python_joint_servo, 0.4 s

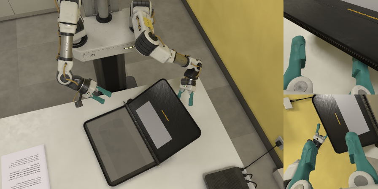R joints -22 22 -36 122 -96 -65 127, 474 -105 1056, 37 73 -57, -10 -58 -81, 44. L joints -17 77 -54 111 -48 -91 -173, 490 285 875, 67 -47 -57, -73 -51 -44, 72. Torso joints 690. Camera 1139 -139 2056, -53 16 -83, 28 96 1
right.servo_j([-0.381, 0.387, -0.633, 2.121, -1.668, -1.130, 2.220])
right.gripper.move(0.044)
left.servo_j([-0.294, 1.348, -0.942, 1.942, -0.832, -1.592, -3.013])
left.gripper.move(0.072)
torso.move(0.690)

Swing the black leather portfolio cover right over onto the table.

right.servo_j([-0.380, 0.390, -0.632, 2.122, -1.665, -1.131, 2.216])
left.servo_j([-0.353, 1.705, -1.031, 1.806, -0.529, -1.714, -3.029])
torso.move(0.691)
